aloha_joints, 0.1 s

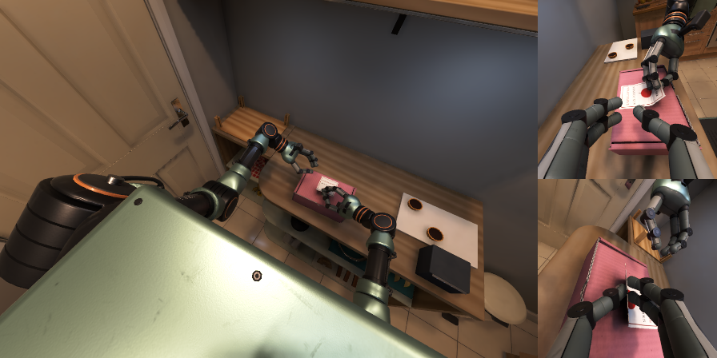R joints 4 -6 84 58 -65 -38, 530 -9 108, 40 81 -42, 74 -1 67, 0, tips 0 -8 146, 12 7 147, -12 6 147. L joints 26 6 66 64 -86 -11, 586 86 157, 12 -85 -51, -97 0 -24, 14, tips 0 16 145, 12 -15 147, -12 -15 146. Torso joints 837. Base. Camera 115 33 765, 47 25 -85, 48 -88 0
[0.458, 0.098, 1.160, 1.114, -1.504, -0.191, 0.11, 0.000, 0.016, 0.145, 0.012, -0.015, 0.147, -0.012, -0.015, 0.146, 0.062, -0.100, 1.468, 1.010, -1.131, -0.672, 0.00, 0.000, -0.008, 0.146, 0.012, 0.007, 0.147, -0.012, 0.006, 0.147, 0.837, 0.000, 0.000, 0.000]

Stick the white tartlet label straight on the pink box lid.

[0.458, 0.098, 1.159, 1.114, -1.504, -0.192, 0.11, 0.000, 0.016, 0.145, 0.012, -0.015, 0.147, -0.012, -0.015, 0.147, 0.061, -0.099, 1.470, 1.010, -1.132, -0.669, 0.00, 0.000, -0.005, 0.145, 0.012, 0.005, 0.146, -0.012, 0.004, 0.146, 0.837, 0.000, 0.000, 0.000]
